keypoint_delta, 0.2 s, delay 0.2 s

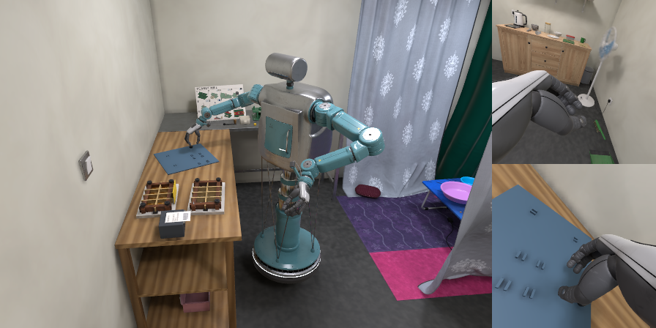R -371 937 2093, 1 100 0, -97 1 -24, 36, tips 15 21 124, 24 72 125, 6 72 125. L 154 799 1109, -76 57 -32, -39 0 92, 13, tips 15 -33 124, 21 -61 125, 4 -61 125. Base. Camera 1020, -1 47 88, 100 1 0

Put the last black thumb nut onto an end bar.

R470503570503501502494500498t500500500i500501500m500501500 L500500500502501496498501504t500500500i500500500m500501500 B500500500
